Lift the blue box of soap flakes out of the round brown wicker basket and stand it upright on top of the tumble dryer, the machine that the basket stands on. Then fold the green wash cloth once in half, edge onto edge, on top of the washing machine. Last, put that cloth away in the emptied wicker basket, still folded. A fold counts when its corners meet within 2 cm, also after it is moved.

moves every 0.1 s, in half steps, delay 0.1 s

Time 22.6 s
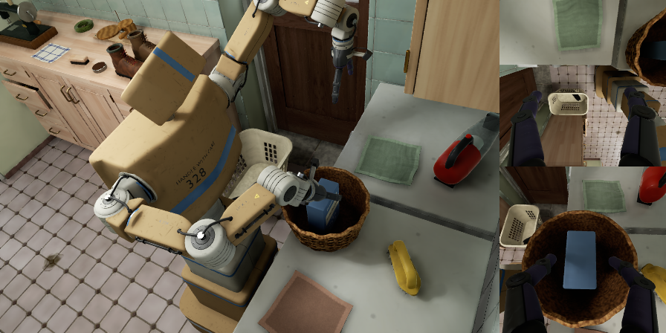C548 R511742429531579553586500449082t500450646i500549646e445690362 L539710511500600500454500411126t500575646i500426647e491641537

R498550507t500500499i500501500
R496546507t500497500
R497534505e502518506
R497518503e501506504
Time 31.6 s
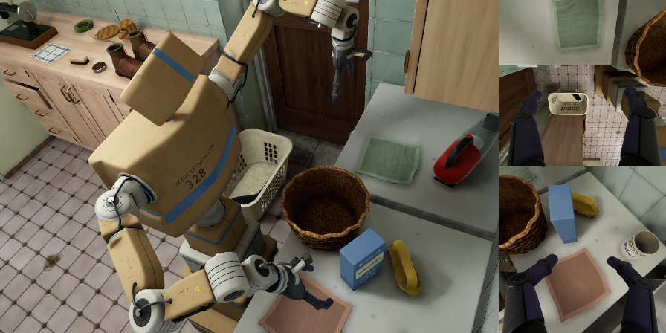C548 R502738356557579524538500408078t500452646i500547647e415702331 L539710510500600500454500411126t500575646i500426647e491641537

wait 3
R499496502
hold
hold
R497498503
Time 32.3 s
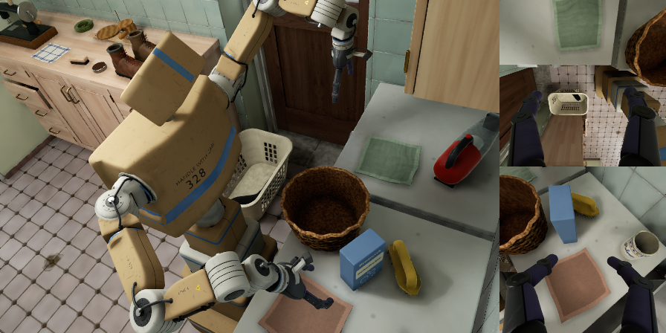C548 R502738356557579524538500408078t500452646i500547647e415702331 L539710510500600500454500411126t500575646i500426647e491641537

hold
L498498501
L501500502499496498500
L504502507499492496500
L510504512498486494500
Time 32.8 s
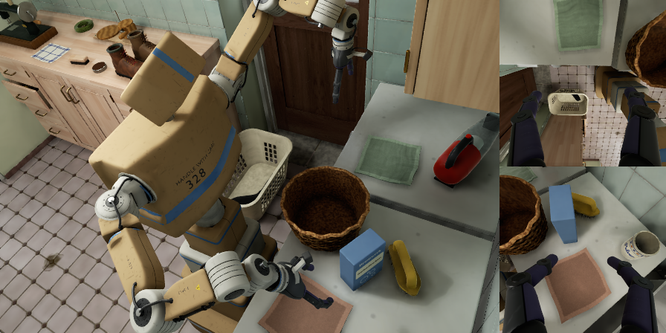C548 R502738356557579524538500408078t500452646i500547647e415702331 L540710510500600500455500410126t500575646i500426647e491641537

L517508516496480493500e503506510
L524510520495472491500e502506514
L528514525493466490500e502510522
L532516526492462486500e502514529
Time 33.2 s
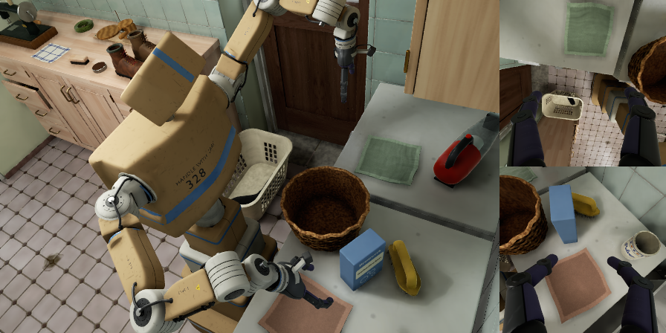C548 R502738357557579524538500408078t500452646i500547647e415702331 L544712514506600498471499404126t500575646i500426647e491642541

L537520527487456485500e501518533
L541522526483450484500e502522537
L544524525479444483500e501526541
L546526524475438484500e500528544
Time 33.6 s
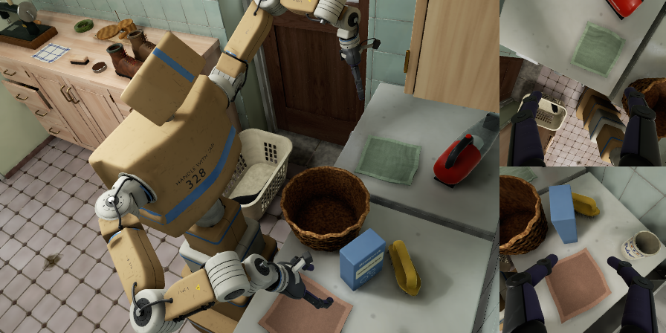C548 R502738357557579524538500408078t500452646i500547647e415702331 L553718519518598492504491400126t500575646i500426647e491646548

L548528522468432484500e498534546
L549528517462430484500e497538549
L547530512456426485500e495544549
L546528508449422487500e495546547
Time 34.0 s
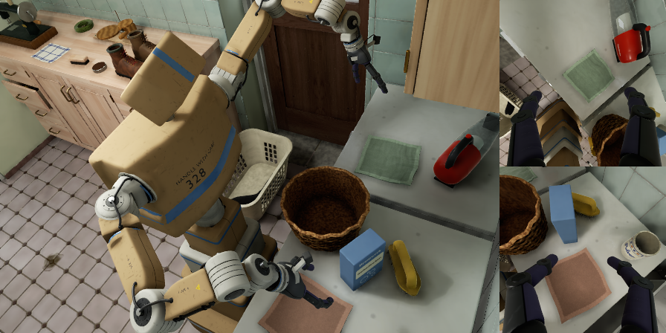C548 R502738357557579524538500408078t500452646i500547647e415702331 L565724523534592481547466419126t500575646i500426647e490653559

L546526502439418490500e495554549
L543522496430418495500e495558547
L539520491422416497500e494562543
L534516486415416501500e492564540
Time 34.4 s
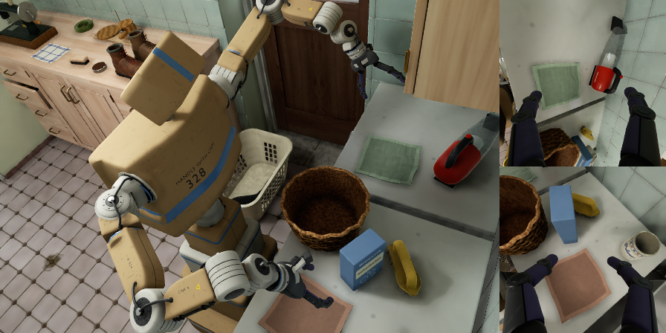C548 R502738357557579524538500408078t500452646i500547647e415702331 L575730523553578468577439480126t500575646i500426647e488663569

L531512483408418505500e491566536
L526508482401422509500e492572531
L520504482394424513500e491574527
L514500484388428515500e493574521
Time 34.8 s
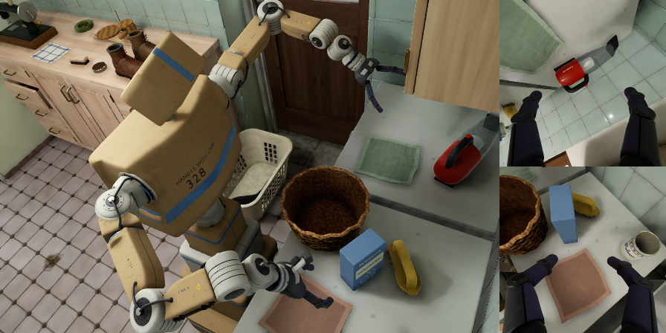C548 R502738357557579524538500408078t500452646i500547647e415702331 L583732519572557459567460562126t500575646i500426647e486677577

L510496485383432519500e490578517
L505496488379436522500e493578510
L500496492377440522500e491580507
L494498493382446523500e492574502
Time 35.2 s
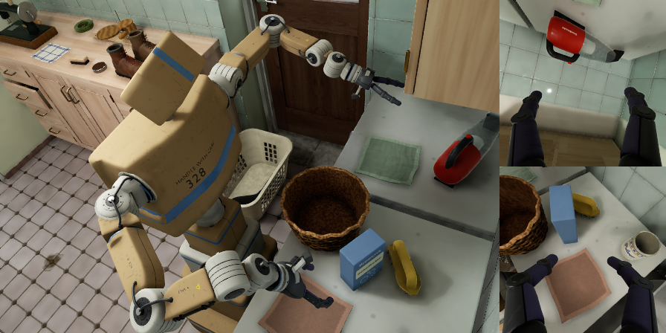C548 R502738357557579524538500408078t500452646i500547647e415702331 L586732516586533461527537589126t500575646i500426647e484692580

L491500496380450523500e495578495
L487502497383456520500e493576491
L483508499385458520500e491574490
L483508499389462521500e494570485
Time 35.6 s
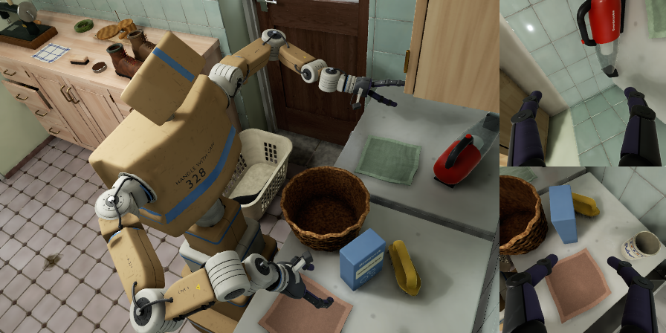C548 R502738357557579524538500408078t500452646i500547647e415702331 L585732516594518471491595531126t500575646i500426647e483706580

L483512499395466519500e497562482
L481514497403468517500e497558480
L479516498411470517500e498554478
L478518496418472517500e498548478
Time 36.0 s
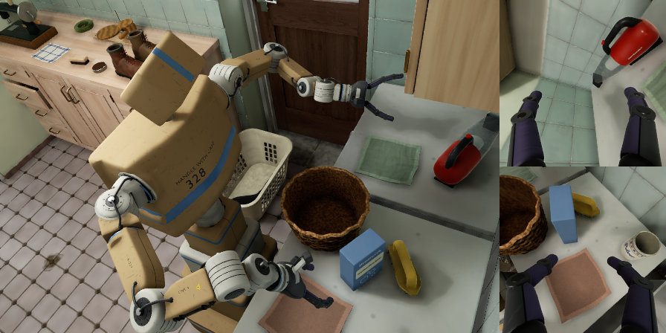C548 R502738357557579524538500408078t500452646i500547647e415702331 L582736516597515484479587455126t500575646i500426647e482718577

L480516495427476514500e498542480
L482514495437480512500e499536482
L484516496447482511500e500530484
L486512496457486508500e501524483
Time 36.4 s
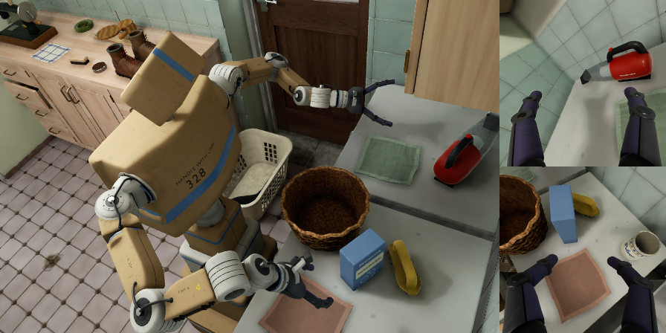C548 R502738357557579524538500408078t500452646i500547647e415702331 L578740515598519491482551416126t500575646i500426647e481726574

L488508495468490505500e501518487
L489504497480492503500e501514489
L493500498490496503500
L496498499496498501500
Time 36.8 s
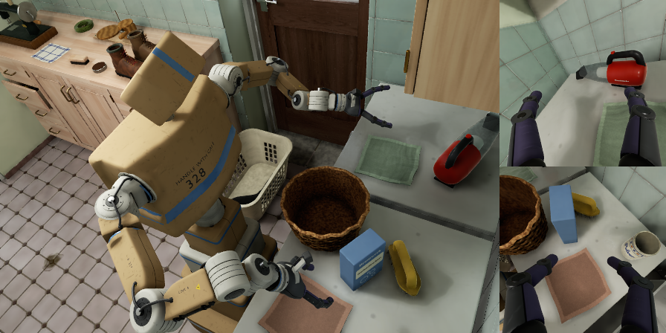C548 R502738357557579524538500408078t500452646i500547647e415702331 L577742514597522494487531406126t500575646i500426647e481730572

hold
hold
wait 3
L496494501
L494492502
